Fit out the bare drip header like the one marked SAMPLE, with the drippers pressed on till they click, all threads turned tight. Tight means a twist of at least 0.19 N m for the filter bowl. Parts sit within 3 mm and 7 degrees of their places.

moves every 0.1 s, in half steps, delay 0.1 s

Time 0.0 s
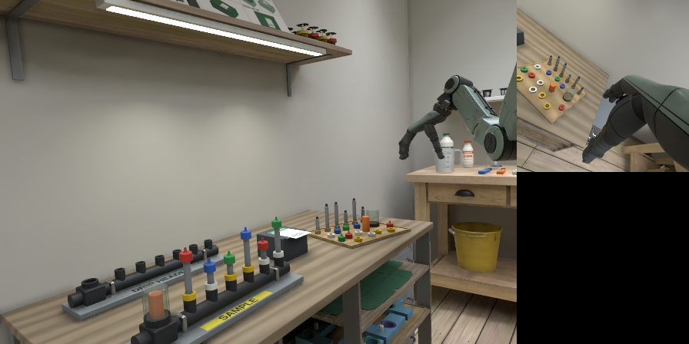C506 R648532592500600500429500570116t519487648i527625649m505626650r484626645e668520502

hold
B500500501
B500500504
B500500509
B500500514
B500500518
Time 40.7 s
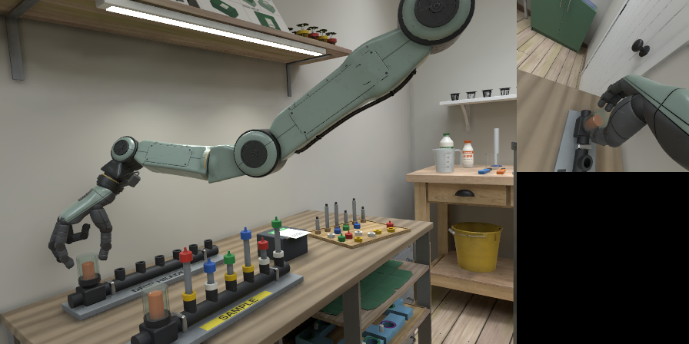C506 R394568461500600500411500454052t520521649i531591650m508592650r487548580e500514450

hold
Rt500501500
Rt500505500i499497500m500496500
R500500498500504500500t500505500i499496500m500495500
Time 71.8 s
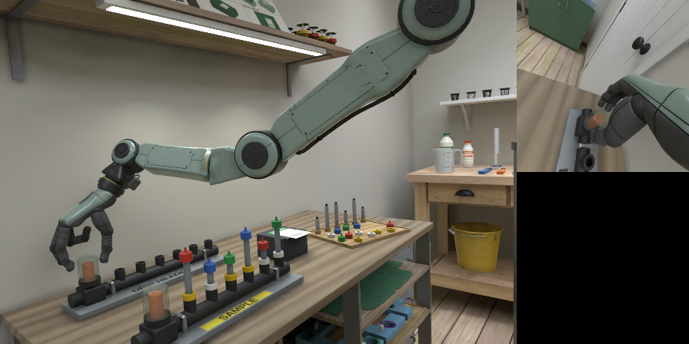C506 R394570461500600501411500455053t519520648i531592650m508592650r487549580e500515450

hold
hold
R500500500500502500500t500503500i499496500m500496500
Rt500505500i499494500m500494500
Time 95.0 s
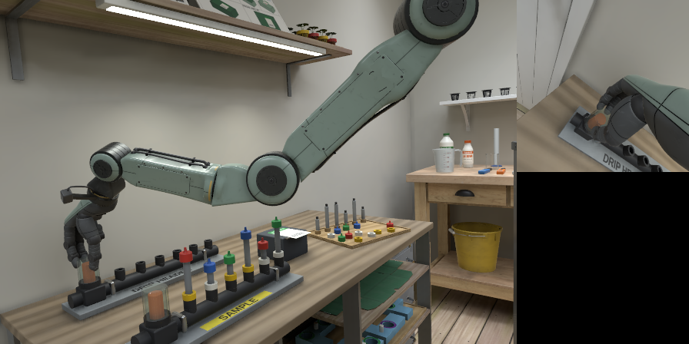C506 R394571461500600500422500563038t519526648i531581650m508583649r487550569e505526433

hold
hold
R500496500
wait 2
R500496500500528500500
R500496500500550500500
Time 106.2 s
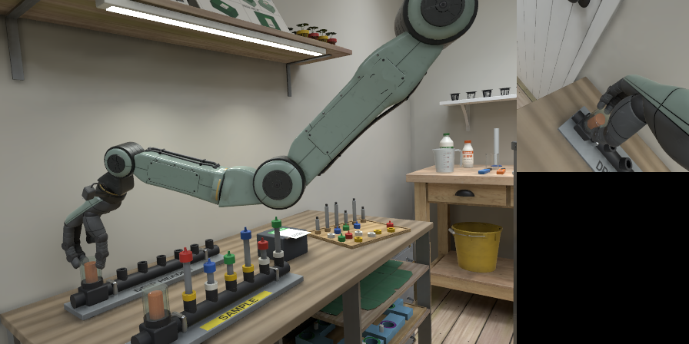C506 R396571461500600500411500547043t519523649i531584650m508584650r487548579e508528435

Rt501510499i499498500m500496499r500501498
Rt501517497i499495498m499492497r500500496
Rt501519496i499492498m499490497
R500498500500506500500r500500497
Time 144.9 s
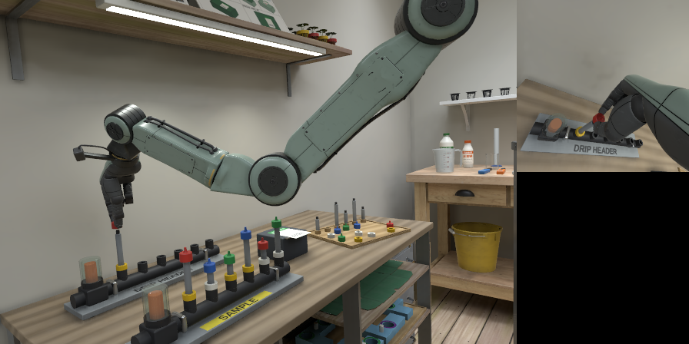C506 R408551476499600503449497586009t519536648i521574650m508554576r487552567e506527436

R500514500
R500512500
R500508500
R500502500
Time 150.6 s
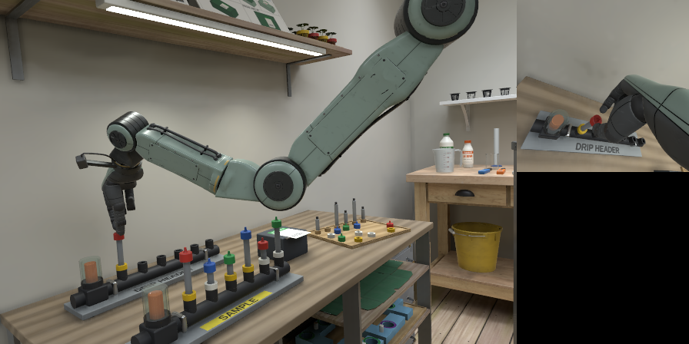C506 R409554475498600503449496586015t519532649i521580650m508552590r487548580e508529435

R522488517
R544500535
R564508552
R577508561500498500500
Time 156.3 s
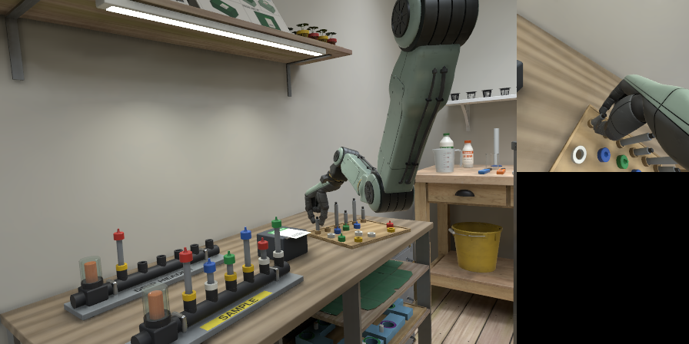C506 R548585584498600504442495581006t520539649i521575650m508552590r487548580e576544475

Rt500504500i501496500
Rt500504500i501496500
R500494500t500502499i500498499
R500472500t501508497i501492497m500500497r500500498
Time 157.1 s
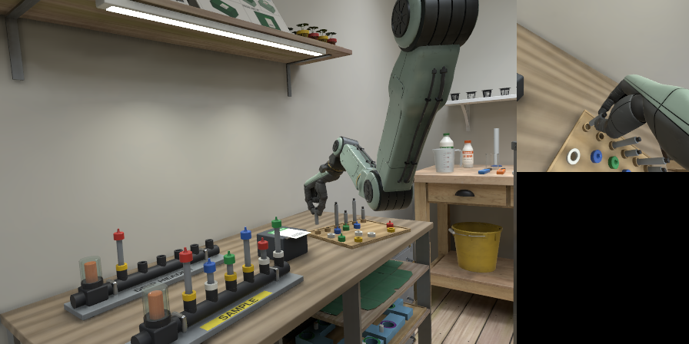C506 R547573583497600504442495581000t520543648i522570649m508552586r487548576e576543477

R428452447m500500496r500500497
R417476438498496500500m500500496r500501497
R413490435498494500500
R411496435500494502500m500500496r500501497
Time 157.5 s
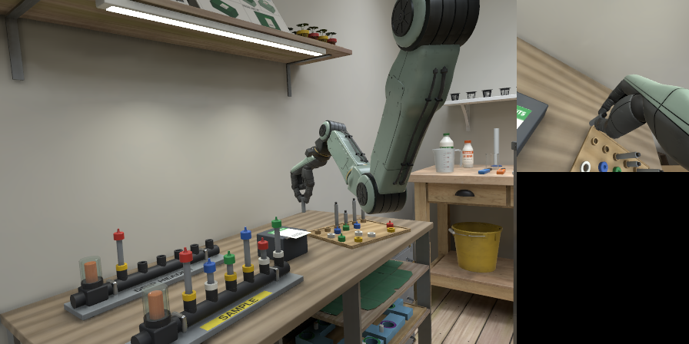C506 R533562572498600504440496580000t520543648i521570649m508552581r487549572e570544474

R413500433500494502500
R413498435498494500500m500501497r500501497
R413498435498494500500
R413498435500494500500
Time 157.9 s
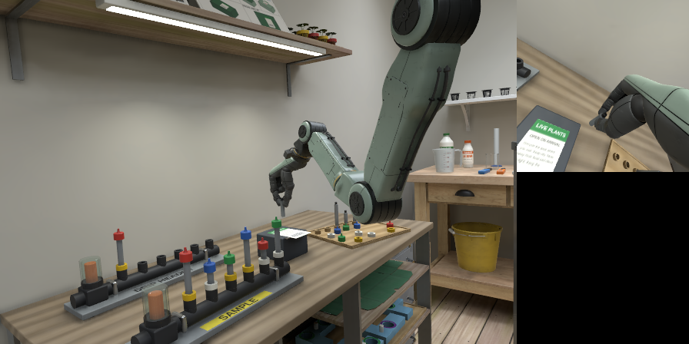C506 R513561558497600504437496577000t520543648i521570649m509552577r487550569e563548466

R415498436500494500500m500501499r499501499
R415496436
R415498436498496502500
R413498435500494502500
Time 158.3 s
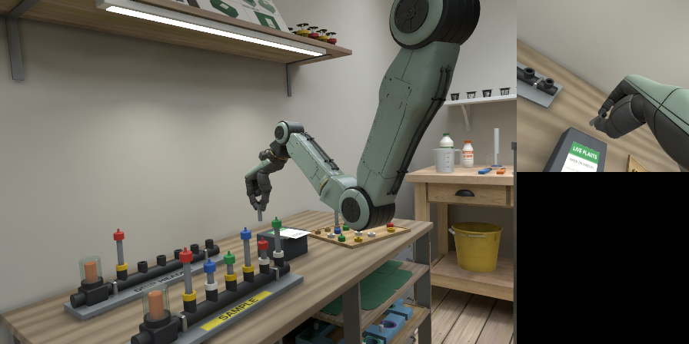C506 R494560543498600504434496575000t520543648i521570649m509554576r486551567e557549459

R415498436500494500500
R415498436500494500500
R413498435500494502500
R413498435500494502500
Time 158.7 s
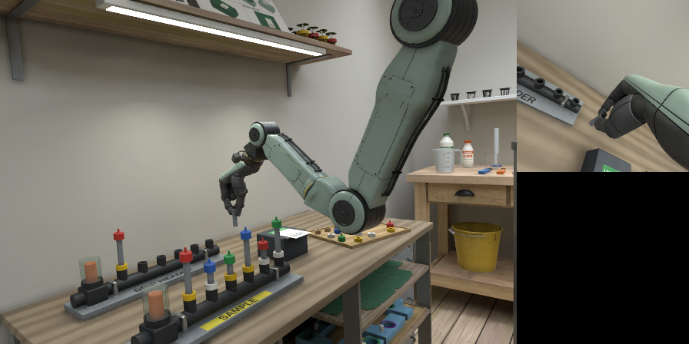C506 R475560529498600504431496572000t520543648i521570649m509554576r486551567e550549454

R415496436
R415496436498496500500
R413498435498494500500
R415498436500494502500
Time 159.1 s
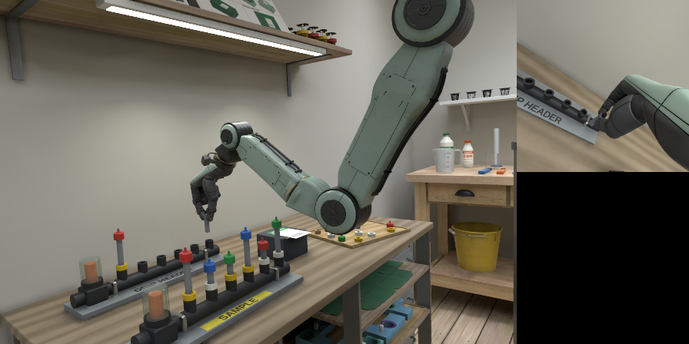C506 R455560514497600503429496570000t520543648i521570649m509554576r486551567e541547450

R415498436500494502500
R413496435500494502500
R415498436500494502500
R415504436
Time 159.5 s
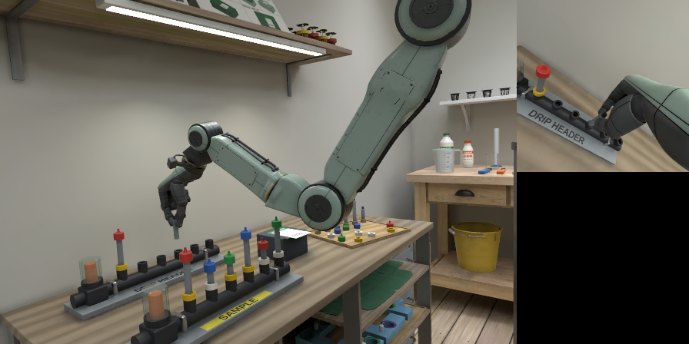C506 R436559500497600503426496567000t520543648i521570649m509554575r486551567e531543447

R420512440500496500500
R443530455
R469540476500498502500
R489528491
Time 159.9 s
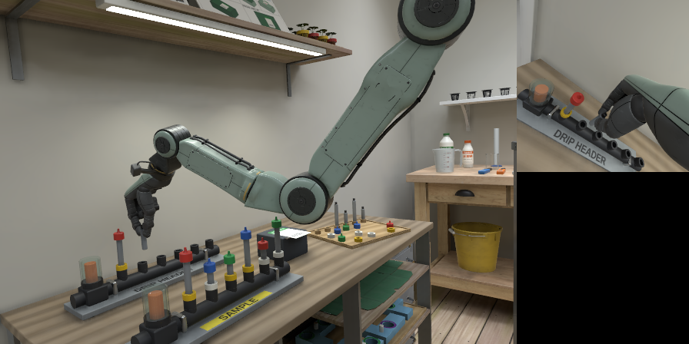C506 R419563487498600503424496564000t520543648i521570649m509554575r486551567e522538443

hold
hold
hold
hold
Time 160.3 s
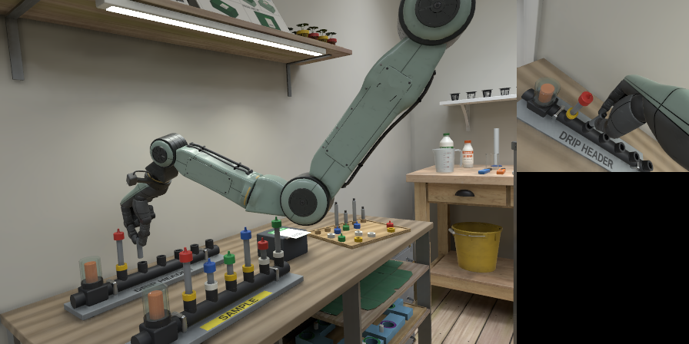C506 R418566486497600503423496564000t520543648i521570649m509554575r486551567e522539442

hold
R502500502
hold
hold
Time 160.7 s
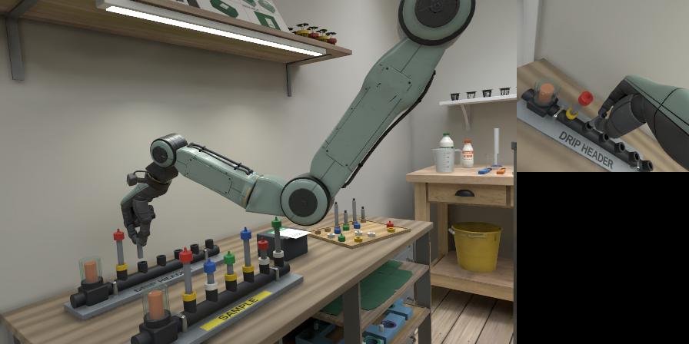C506 R418566486497600503423496564000t520543648i521570649m509554575r486551567e522539442

hold
R502508500
R504516500
R504520500
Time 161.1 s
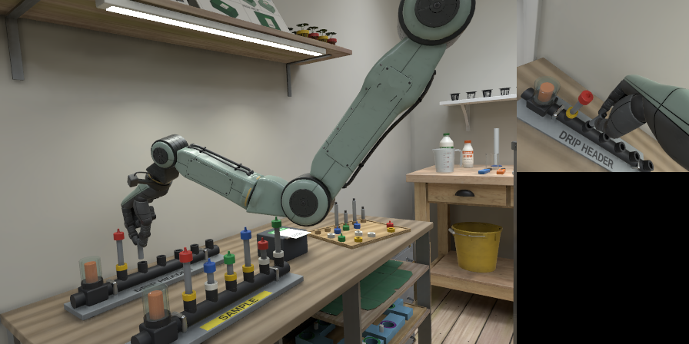C506 R418567486497600503423496564000t520543648i521570649m509554575r486551567e523539442

R502520500
R500520500
R500520500
R502520500
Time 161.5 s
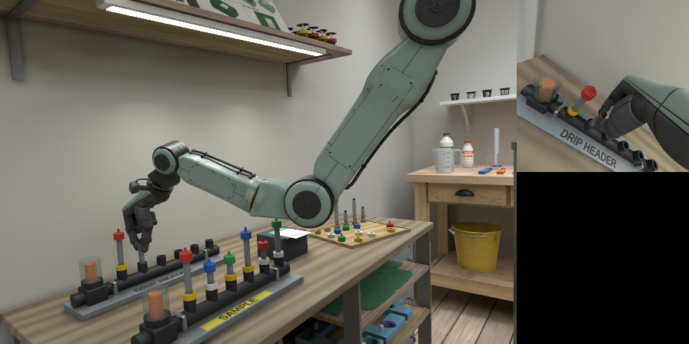C506 R418571486496600503423495564000t519544648i521571649m509554575r486551567e524540441

hold
R500514500
hold
R500512500t502510497i502490497
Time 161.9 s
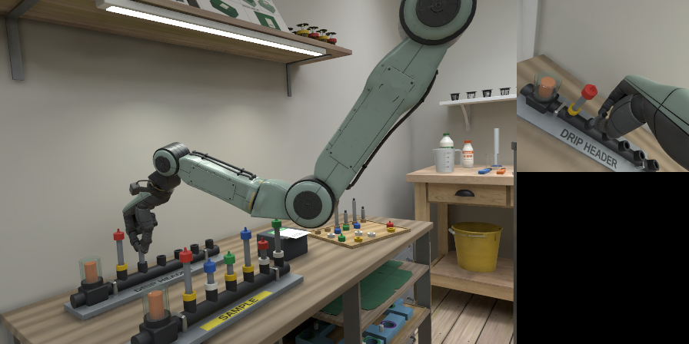C506 R418571486496600503423495564000t519544648i521571649m509554575r486551567e524540441

R502508500t501503499i501496499
R500504500t500499500i500501500
R500504500
Rt500499500
Ri500501500
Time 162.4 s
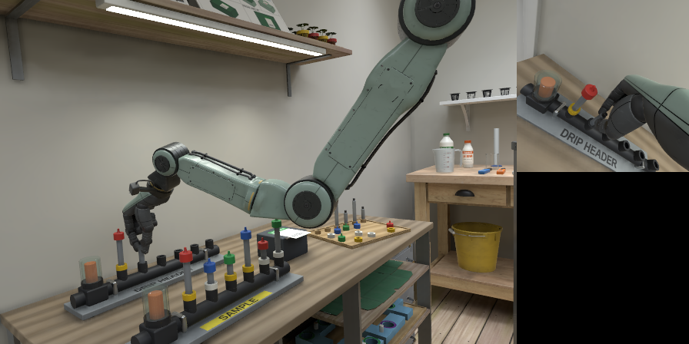C506 R418571486496600503423496564002t519542648i522572650m509554575r486551567e524540441

R500494500t500497500i499503500
R500472500t500491500i499508500m500498503r500499503
R504446502t500490500i498509500m500499505r500499506
R526432515i499506500m500498506r501499506
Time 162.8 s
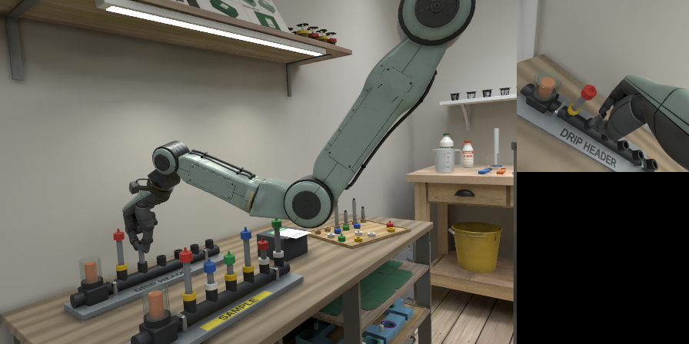C506 R418569486496600503423496564008t519538648i521576650m509553576r486551568e524540442

R553434530t500496501m499499509r501499507
R573460545m499500505r500499506
R588488555498498500500m500500503r500499505
R594506557m500500503
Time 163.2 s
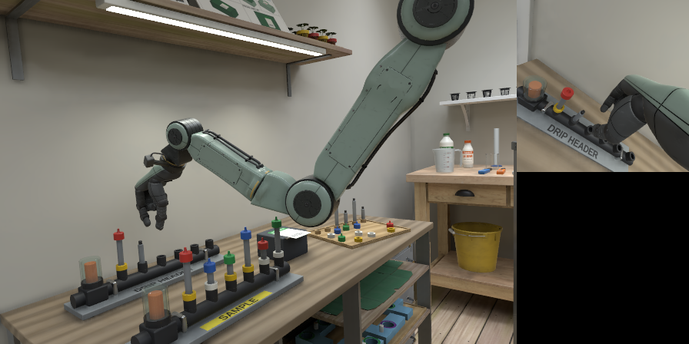C506 R429556492496600503423495564018t519530649i520583650m508551585r487549577e527541445

R594512557498500500500m500500503
R592514555
R592512555498500500500m500501502
R590512555
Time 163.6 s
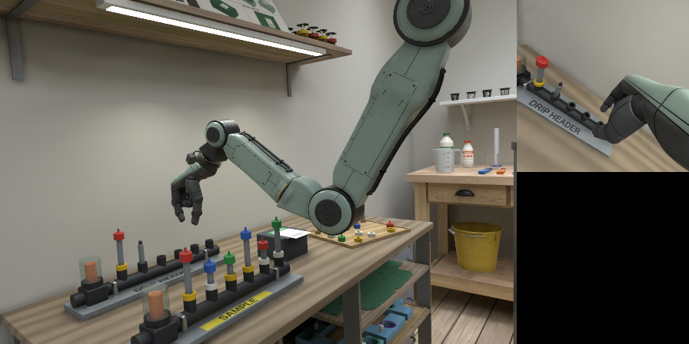C506 R449558505495600502423495564018t519530649i520583650m508551588r487549579e540547448

R592514555498500500500
R592512555
R590512555
R592512555498500500500
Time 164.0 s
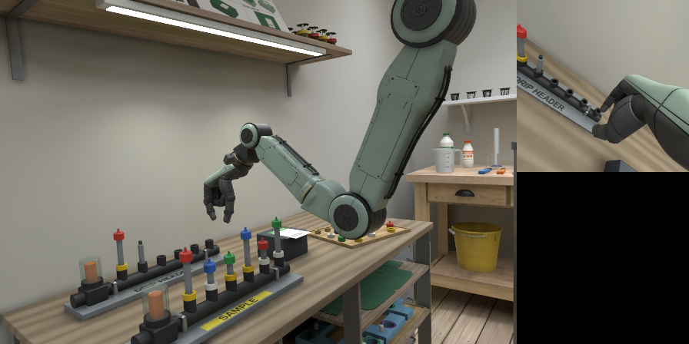C506 R470561517494600500423495563018t519530649i520583650m508552589r487549579e551551450

R592514555
R590512557
R590512555
R592512555498502500500
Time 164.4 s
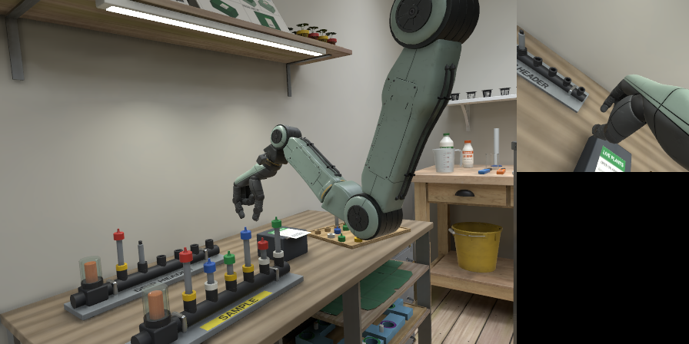C506 R490564530494600499423496563018t519530649i520583650m508552589r487549579e560552453

R592512555
R592512557500500500500
R590512555500500500500
R590512555498500500500
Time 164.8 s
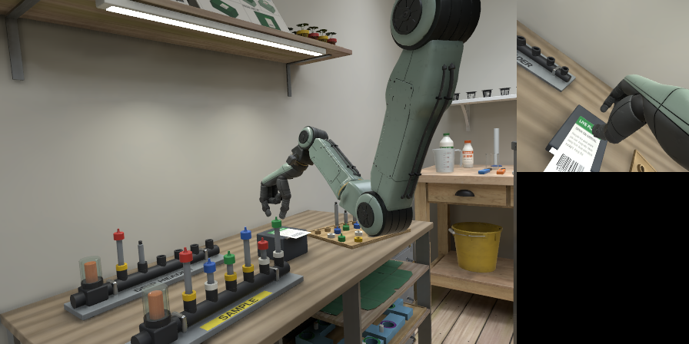C506 R511566542493600498423496564018t519530649i520583650m508552589r487549579e567552457

R592512555
R592512555
R592512555498500500500
R590512557
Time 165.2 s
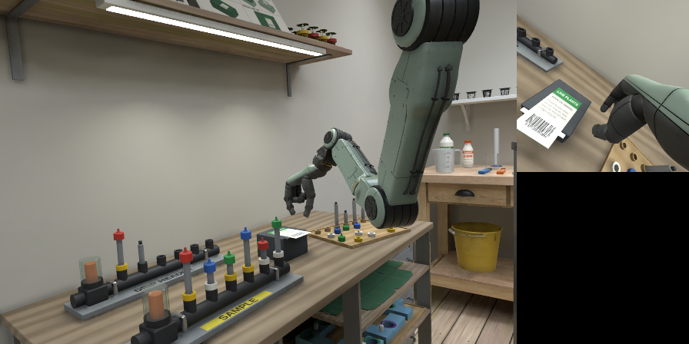C506 R531569554493600497423496564018t519530649i520583650m508552589r487549579e574550464

R588518555
R585534550500502500500
R574548543
R545558525500500500500
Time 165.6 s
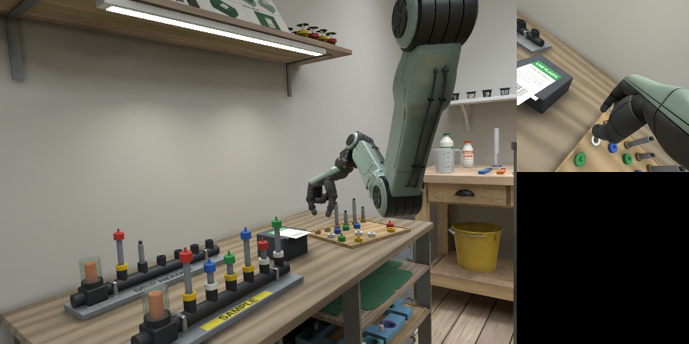C506 R551574567492600496423496564018t519530649i520583650m508552589r487549579e581546472

R517556510
R502536502
hold
R498500498
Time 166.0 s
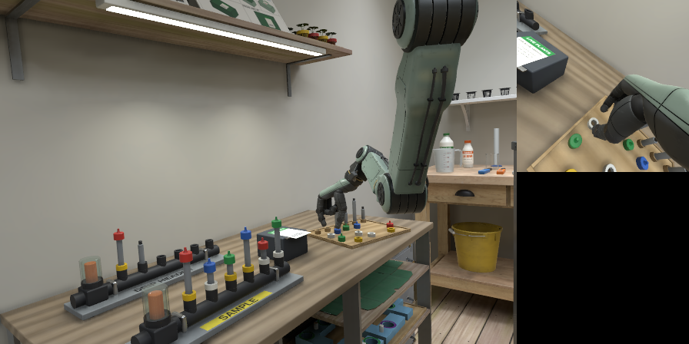C506 R557585570491600495423496564018t519530649i520583650m508552589r487549579e583545473

hold
hold
hold
hold
R498500498
